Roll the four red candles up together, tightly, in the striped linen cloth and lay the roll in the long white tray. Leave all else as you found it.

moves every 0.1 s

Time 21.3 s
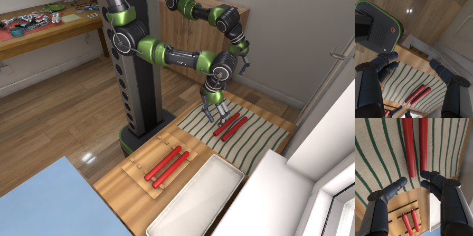C546 R538639375527593474566463434027t500477645i512521646m488522646e460574416 L571629451500600500595500470066t500542645i512460646m488460646e503572526

R437498451
R437498452500499500500
R436498452499499500500
R436498452499498501500
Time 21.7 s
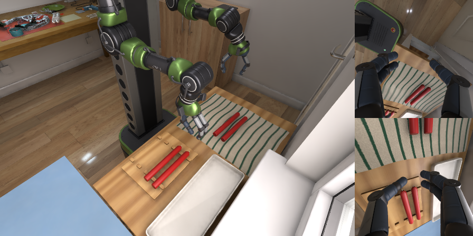C546 R516639359528593474566462435027t500477645i512521646m488522646e449576419 L571629451500600500595500470066t500542645i512460646m488460646e503572526

R436498453
R440499455
R446499459500499501500
R456499466
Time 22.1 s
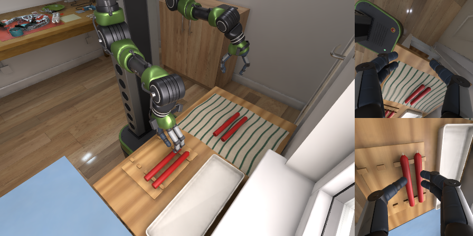C546 R496638345528593475568463437027t500477645i512521646m488522646e445576420 L571629451500600500595500470066t500542645i512460646m488460646e503572526

R465499474
R478499484
R489499493499500500500
hold
